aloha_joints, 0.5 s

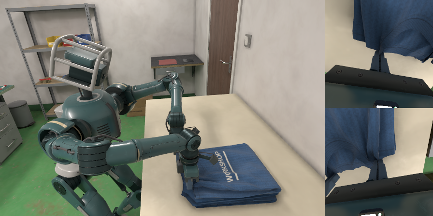R joints 111 24 -115 80 -68 78 -153, 529 -122 865, 0 0 -100, 39 -92 0, 2. L joints 109 14 -107 92 -73 78 -84, 447 13 857, 1 2 -100, 38 -92 -2, 2. Torso joints 258. Base. Camera 654 -660 1467, -33 83 -44, 94 35 -6
[1.898, 0.241, -1.876, 1.604, -1.270, 1.366, -1.468, 0.02, 1.932, 0.414, -2.005, 1.405, -1.195, 1.360, -2.669, 0.02, 0.258, 0.000, 0.000, 0.000]

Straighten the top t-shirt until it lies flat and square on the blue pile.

[1.902, 0.239, -1.872, 1.607, -1.266, 1.370, -1.462, 0.00, 1.943, 0.427, -2.000, 1.405, -1.190, 1.375, -2.679, 0.00, 0.258, 0.000, 0.000, 0.000]
